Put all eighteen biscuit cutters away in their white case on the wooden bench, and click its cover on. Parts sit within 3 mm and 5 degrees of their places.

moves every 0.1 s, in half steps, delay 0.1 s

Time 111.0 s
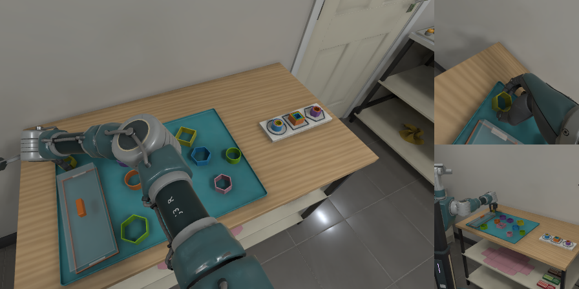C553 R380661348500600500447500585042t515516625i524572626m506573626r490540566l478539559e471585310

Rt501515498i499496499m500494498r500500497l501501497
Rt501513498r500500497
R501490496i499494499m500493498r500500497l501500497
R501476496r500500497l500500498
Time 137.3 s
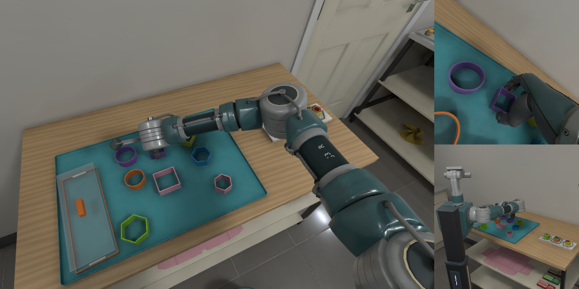C553 R452661363500600500469500595050t515513624i524578625m507578625r490540566l478539559e540587337

Rt500502500i500499500m500499500
Rt500508499i500499499m500498499r500500499l501500499
Rt501514499i500497500m499497499r500500497l501500497
Ri499496500m499496499
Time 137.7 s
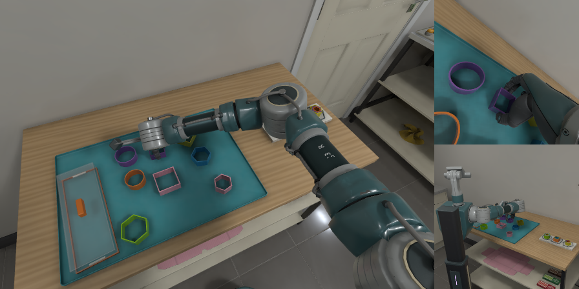C553 R452661363500600500469500595049t515514624i524578625m507578625r490540565l479539558e540587337

R501490498t501512499i499493500m500493499r500500497l501500497
R501476498i499492499r500500497
R508456501l500500498
R522442503i500493499r500500497l500500498e526470509
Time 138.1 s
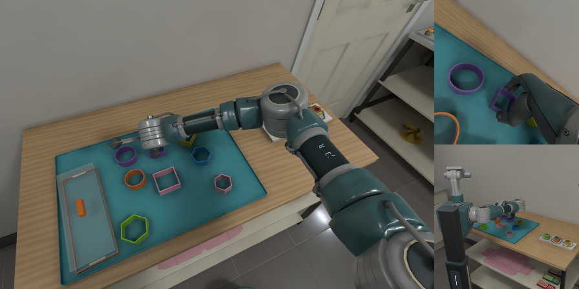C553 R452657363500600500469500595048t515514624i523577626m507577626r490540561l479540555e541585338

R544436509500498500500e549464512
R569438515i500494499r500501497l500501498e576466513
R587448524500498500500
R598462527
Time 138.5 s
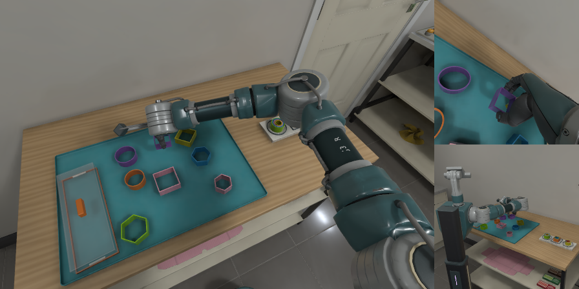C553 R463646366500600500468500595048t515514625i524577626m507577626r490540558l479540553e556578341

R603476527498496499500r500501499l500501499
R603488527
R605496527500496500500
R605500527r499501499e598496481
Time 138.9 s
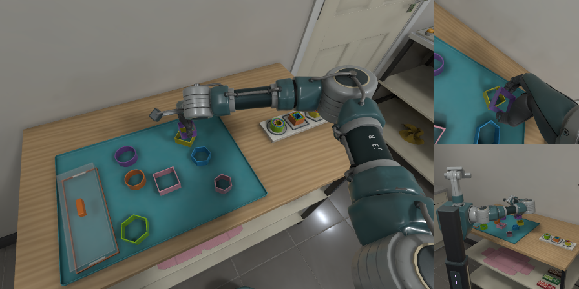C553 R484641373500600500466500594048t515514625i524577625m507577626r490541557l478541551e578577339

R605500527500496500500e594496473
R604498529e589498469
R606498530r500501499
R607498528500498500500
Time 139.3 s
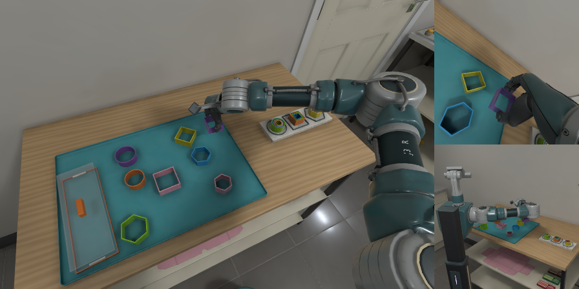C553 R506641379500600500464500593048t515514625i524577625m507577626r490542556l478541551e597577332

R605500527500496500500
R605500527501496498500
R604500529501496498500
R605498527
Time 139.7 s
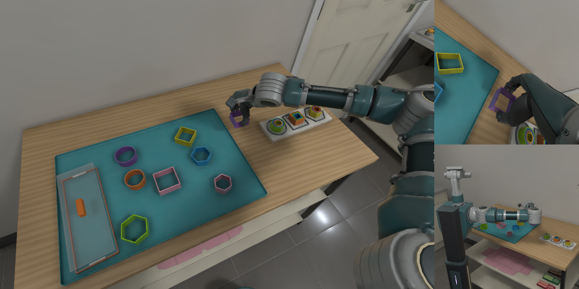C553 R531641387500600500461500592048t515514625i524577625m507577626r490543556l478541551e612577323

R605498527500498500500
R605498527500498500500e545504456
R604500529500496500500e538508458
R604498529
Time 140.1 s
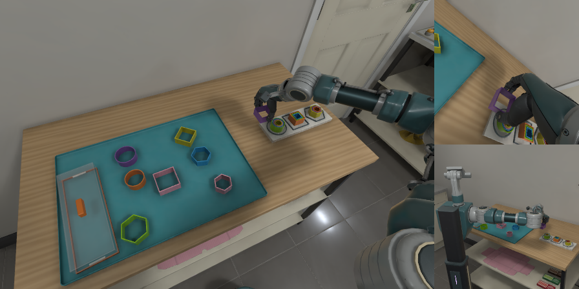C553 R551641393500600500460500592048t515514625i524577625m507577626r490543556l478541551e623578314

R605498527500498500500
R607500526500496500500
R595504524
R575514522
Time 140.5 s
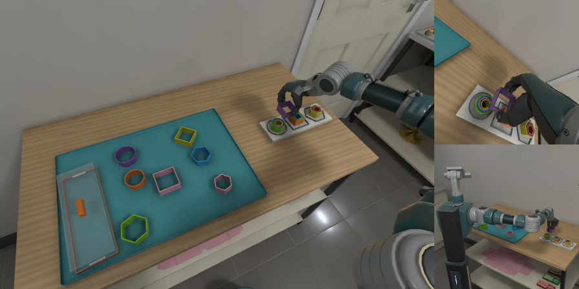C553 R573641399500600500457500590048t515514625i524577625m507577626r490543556l478541551e628578308

R549522512
R525526507
R511524499
R501516498
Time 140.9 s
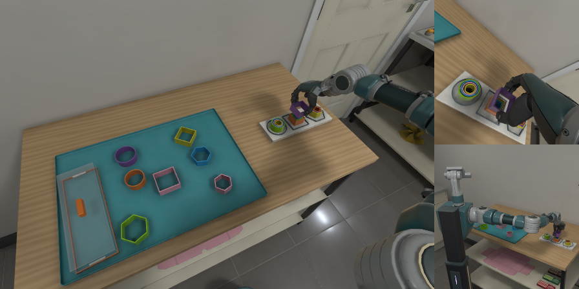C553 R583647402500600500457500590048t515514625i524577625m507577626r490543556l478541551e628578308

R499508497
R499502497
R499500496500498500500
hold
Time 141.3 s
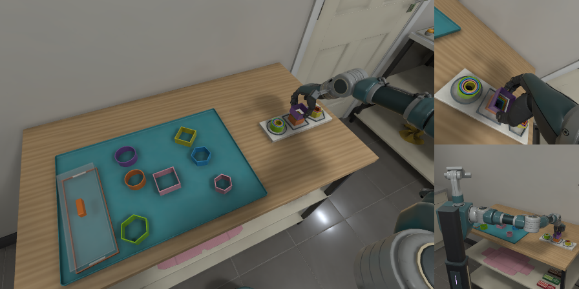C553 R583648402500600500457500590048t515514625i524577625m507577626r490543556l478541551e627578308

hold
hold
R499500497
R497502497500502500500
R497506497
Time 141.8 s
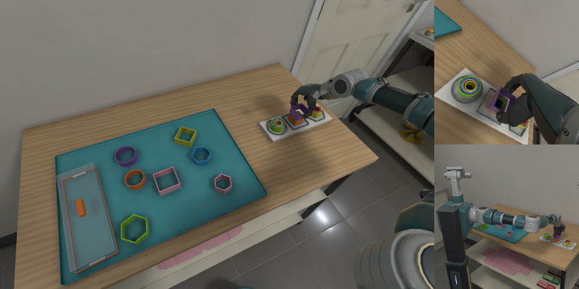C553 R583649402500600500457500590048t515514625i524577625m507577626r490543556l478541551e627578308

R497508497
R499508497
R499510497
R499510497e494508504
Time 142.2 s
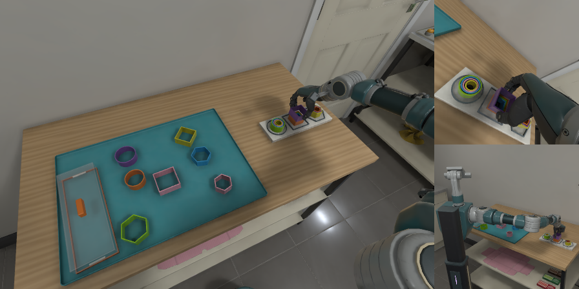C553 R583651402500600499457500590048t515514625i524577625m507577626r490543556l478541551e627578309

R499510497
R499508497
R499510496
R499508497
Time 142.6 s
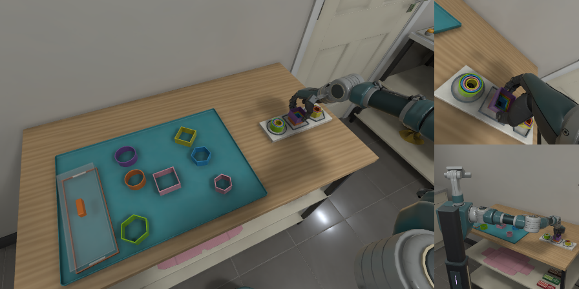C553 R583654402500600499457500590048t515514625i524577625m507577626r490543556l478541551e626578310

R499508497
R499510497
R499510496
R499508496
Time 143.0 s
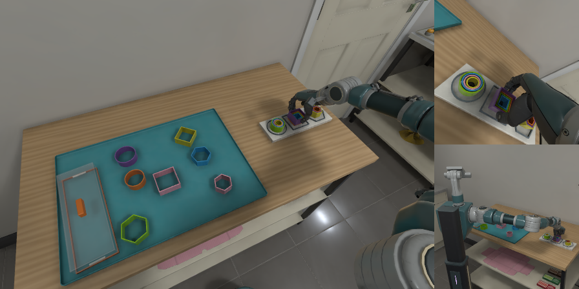C553 R583656402500600499457500590048t515514625i524577625m507577626r490543556l478541551e626578310

R499508497
R499506497
hold
R498500495
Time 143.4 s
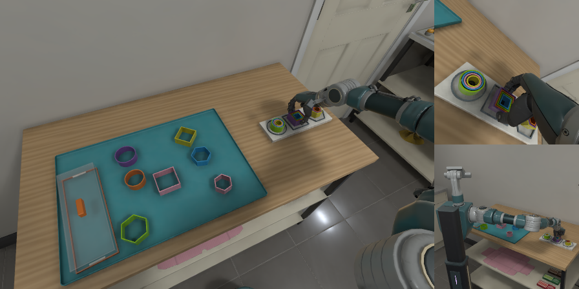C553 R583657403500600499457500590048t515514625i524577625m507577626r490543556l478541551e625578311

hold
hold
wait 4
Rt500506499i499497499m500497499
R497500497t500499500i500499500m500499500
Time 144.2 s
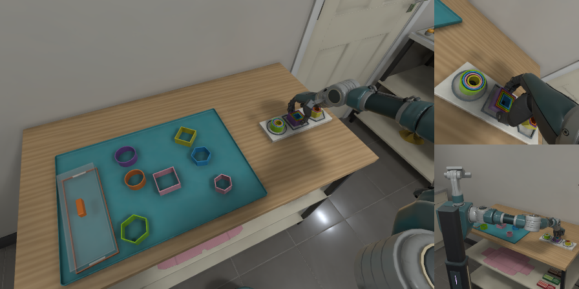C553 R582658402500600499457500590048t515514624i524577625m507577626r490543556l478541551e625578311

Ri500501500m500501500
R499500496t500499500i500502500m500502500
Rt500499500i500503500m500503500
R499494496t500498500i500503500m500503500
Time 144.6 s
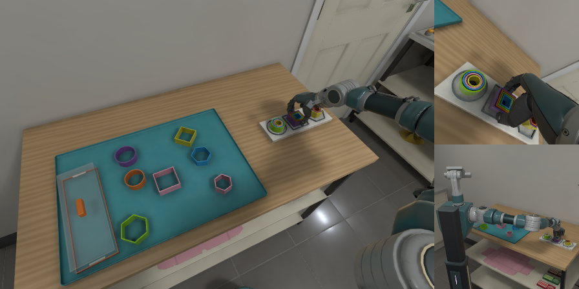C553 R582658402500600500457500590052t515512624i524579625m507579626r490543556l478541551e625578311

R499480497t500495500i500506500m500507500r500500503l500499502
R496466494500498500500t500497500r500499504l501498505
R487452483500494500500t500498500r500497504l500499504
R474444470500486500500m499501500r500499505
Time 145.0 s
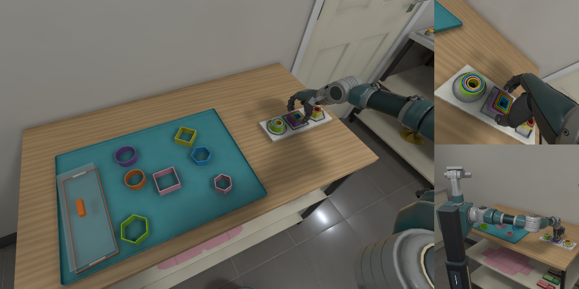C553 R581652401500600500455500590062t515508624i524585625m507586626r490541560l478540555e627578309

R452452450500476500500r500499505l500500502
R432468432500468500500r500500504e515504480
R422484425500464500500e509508486
R422494425500462500500r500500502l500500502e504508493
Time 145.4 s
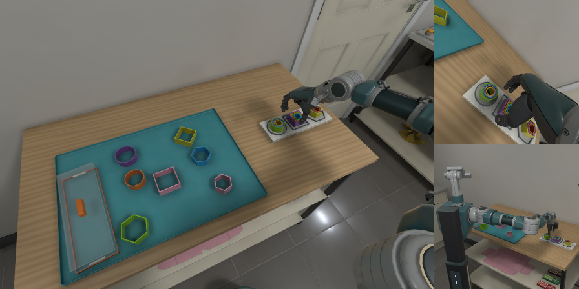C553 R569645389500600500438500578063t515508624i524585625m506586626r490540565l478540557e631579304

R422498425500462500500r500500501
R424502421500462500500
R421498422499462502500l501500501
R421498422497462501500
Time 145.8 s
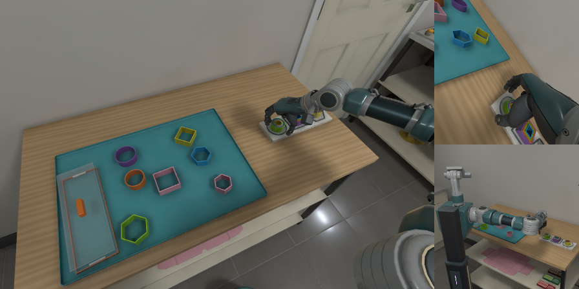C553 R551644371500600500417500555063t515508624i524585625m506586626r490540566l478540559e631578304

R421500422498462499500l501499501e488502517
R423500423500462500500e485506520
R422498425499462502500e481502525
R423498423499462502500e478500528
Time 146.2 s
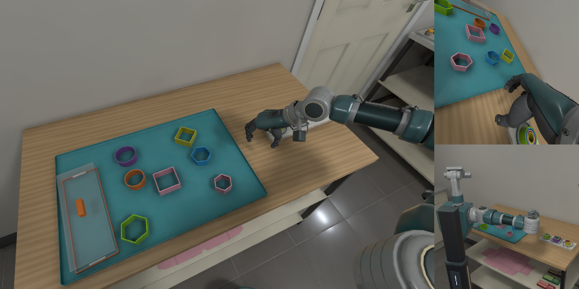C553 R535644355500600500405500530063t515508624i524585625m506586626r490540566l479539560e628579308

R421500422500462500500
R421500422500462500500
R423500423500462500500
R426500426500464500500
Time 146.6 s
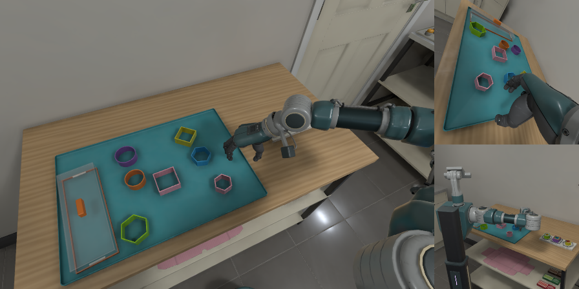C553 R518645339500600500400500502063t515508624i524585625m506586626r490540566l479539560e620578317

R435508436500468500500
R450518449500476500500
R471526467499486502500
R487526483499492502500
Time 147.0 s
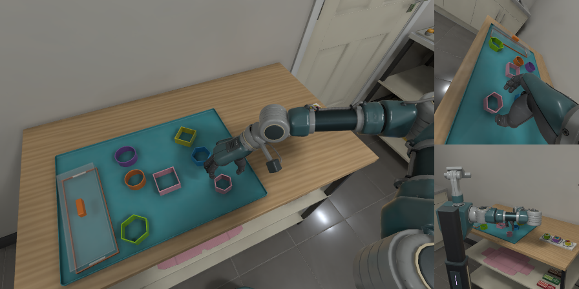C553 R509649330500600500401500487063t515508624i524585625m506586626r490540566l479539560e611578324

R496520492
R499514496
hold
hold
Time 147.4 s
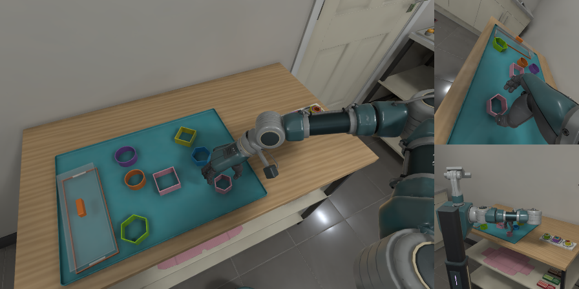C553 R509652330500600500401500486063t515508624i524585625m506586626r490540566l479539560e610578325

hold
hold
hold
R501500498
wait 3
R501504498
R502512501500498500500
R502530501
